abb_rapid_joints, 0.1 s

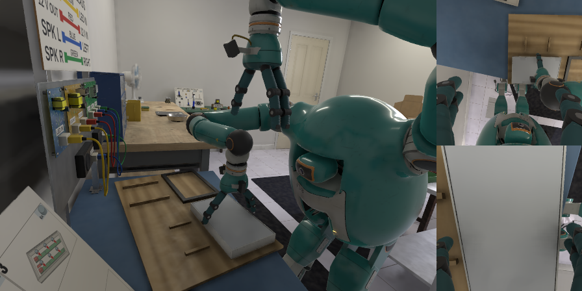R joints 94 51 -67 124 82 -98 -88, 380 -96 50, -1 -8 -100, -100 -3 2, 126, tips 0 -86 139, 12 84 141, -12 83 141. L joints 145 51 -75 89 -57 106 -15, 437 44 381, 0 0 -100, 0 -100 0, 126, tips 0 75 145, 12 -74 147, -12 -74 147. Torso joints 389. Base. Camera 732 414 445, -48 -83 -28, -87 48 7
T_ROB_R: MoveAbsJ [94.1,50.5,-66.9,124.5,81.9,-98.1,-88.1], vmax, fine, tool0;
T_ROB_R: g_MoveTo 126.1;
T_ROB_R: Set_thumb [0.0,-85.6,139.3];
T_ROB_R: Set_index [11.5,83.5,140.9];
T_ROB_R: Set_middle [-11.5,83.5,140.8];
T_ROB_L: MoveAbsJ [145.0,51.1,-74.6,88.5,-57.3,105.7,-14.7], vmax, fine, tool0;
T_ROB_L: g_MoveTo 126.1;
T_ROB_L: Set_thumb [0.0,75.1,145.4];
T_ROB_L: Set_index [11.5,-74.0,146.6];
T_ROB_L: Set_middle [-11.5,-74.0,146.6];
Set_torso [389.1];
Set_base [0.0,0.0,0.0];

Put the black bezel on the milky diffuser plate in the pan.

T_ROB_R: MoveAbsJ [95.0,51.0,-66.0,124.9,83.4,-98.8,-87.9], vmax, fine, tool0;
T_ROB_R: Set_thumb [0.0,-85.5,138.8];
T_ROB_R: Set_index [11.5,83.0,140.7];
T_ROB_R: Set_middle [-11.5,83.1,141.2];
